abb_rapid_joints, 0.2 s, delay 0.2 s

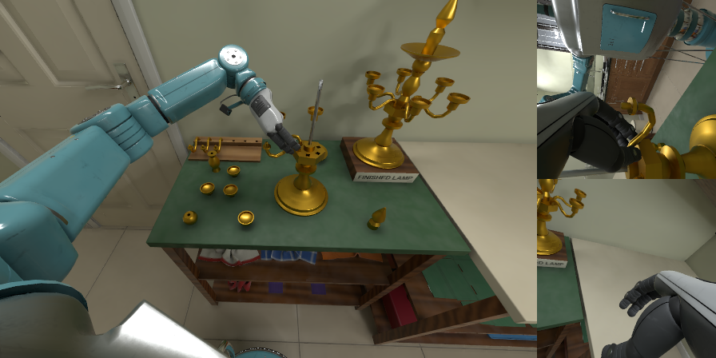R joints 126 76 -83 127 79 -95 75, 455 -332 295, 5 12 -99, 91 -41 0, 52, tips 15 13 124, 24 80 125, 6 80 125. L joints 86 40 -62 72 130 -88 -120, 551 151 197, 29 -57 -77, 79 60 -16, 2, tips 15 -38 124, 24 -54 126, 5 -55 126. Torso joints 235. Base. Camera 171 34 490, 63 30 -72, 43 -90 0
T_ROB_R: MoveAbsJ [125.9,75.8,-83.2,127.3,79.5,-94.8,75.2], vmax, fine, tool0;
T_ROB_R: g_MoveTo 52.4;
T_ROB_R: Set_thumb [15.3,12.9,124.4];
T_ROB_R: Set_index [24.1,80.5,125.3];
T_ROB_R: Set_middle [5.9,80.0,125.2];
T_ROB_L: MoveAbsJ [86.1,40.4,-61.9,72.1,130.4,-88.4,-119.9], vmax, fine, tool0;
T_ROB_L: g_MoveTo 1.9;
T_ROB_L: Set_thumb [14.6,-37.7,124.3];
T_ROB_L: Set_index [23.6,-53.9,125.8];
T_ROB_L: Set_middle [5.4,-55.3,125.6];
Set_torso [235.1];
Set_base [0.0,0.0,0.0];

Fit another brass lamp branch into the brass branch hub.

T_ROB_R: MoveAbsJ [125.9,75.8,-83.2,127.2,79.5,-94.7,75.2], vmax, fine, tool0;
T_ROB_R: g_MoveTo 52.3;
T_ROB_R: Set_thumb [15.4,12.8,124.4];
T_ROB_R: Set_index [24.1,80.6,125.3];
T_ROB_R: Set_middle [5.9,79.6,125.1];
T_ROB_L: MoveAbsJ [87.1,38.3,-62.1,68.2,130.2,-92.0,-122.3], vmax, fine, tool0;
T_ROB_L: g_MoveTo 0.0;
T_ROB_L: Set_thumb [13.6,-49.8,120.3];
T_ROB_L: Set_index [22.6,-49.2,124.1];
T_ROB_L: Set_middle [5.2,-46.8,121.6];
Set_base [0.1,0.0,0.0];
